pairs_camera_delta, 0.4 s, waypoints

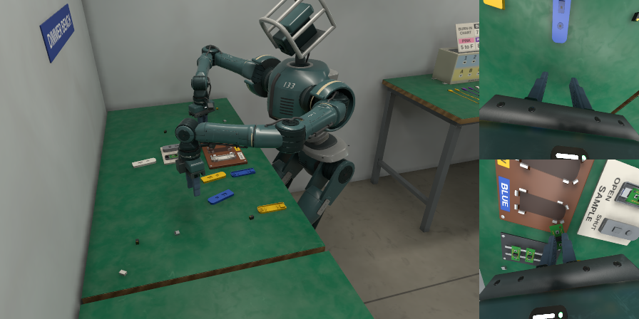R -163 -141 1620, 1 86 51, -71 37 -60, 12. L -150 94 1178, 2 86 50, 48 43 -76, 43. Base. Camera 1560, -2 -86 -50

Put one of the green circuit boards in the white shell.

R: position x=+44 y=+51 z=-89 rotation rx=-1.3 ry=-27.9 rz=-16.5 grip=-5 | L: position x=+0 y=+0 z=+0 | base forward=+0 left=+0 turn_left=+0.0
